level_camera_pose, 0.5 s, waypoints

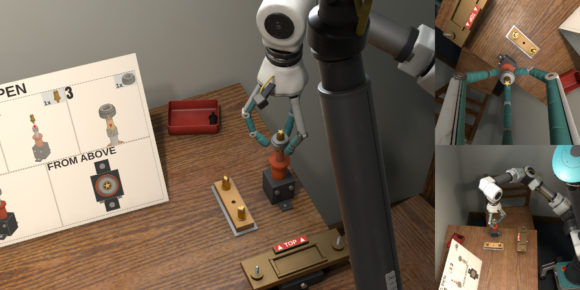R 80 980 900, 0 100 0, -49 0 87, 37, tips 0 -25 199, 22 12 199, -22 12 199. Base. Camera 1134, -3 74 67, 100 4 0
R520745475500600500451500587037t500500500i500500500m500500500 B500500500

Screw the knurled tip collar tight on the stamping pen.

R520745475500600499421500562037i499500500m500499500
